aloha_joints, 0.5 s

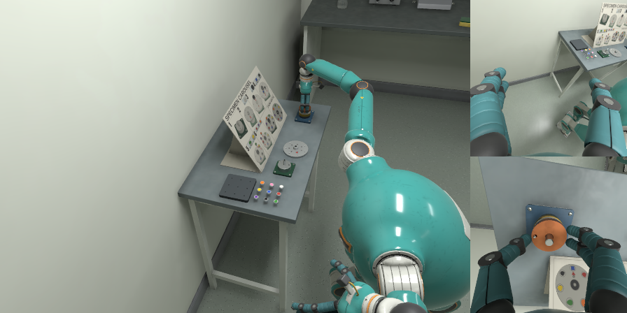R joints 126 135 -102 64 -78 95 54, 215 -767 66, 0 2 -100, 15 99 2, 55, tips 0 -36 145, 12 36 147, -12 36 147. L joints 22 80 86 131 -52 93 -69, 301 299 298, 61 -60 -52, -66 -75 9, 126, tips 0 75 145, 12 -74 147, -12 -74 147. Torso joints 330. Base. Camera 413 756 1143, 8 -74 -67, -100 -4 -8
[0.388, 1.396, 1.494, 2.282, -0.906, 1.630, -1.208, 1.00, 0.000, 0.075, 0.145, 0.012, -0.074, 0.147, -0.012, -0.074, 0.147, 2.200, 2.349, -1.772, 1.116, -1.368, 1.650, 0.941, 0.43, 0.000, -0.036, 0.145, 0.012, 0.036, 0.147, -0.012, 0.036, 0.147, 0.330, 0.000, 0.000, 0.000]

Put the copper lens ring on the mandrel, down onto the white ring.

[0.387, 1.395, 1.494, 2.282, -0.906, 1.630, -1.208, 1.00, 0.000, 0.075, 0.145, 0.012, -0.074, 0.147, -0.012, -0.074, 0.147, 2.132, 2.314, -1.501, 1.035, -1.481, 1.786, 0.916, 0.66, 0.000, -0.051, 0.145, 0.012, 0.050, 0.147, -0.012, 0.050, 0.147, 0.330, 0.000, 0.000, 0.000]
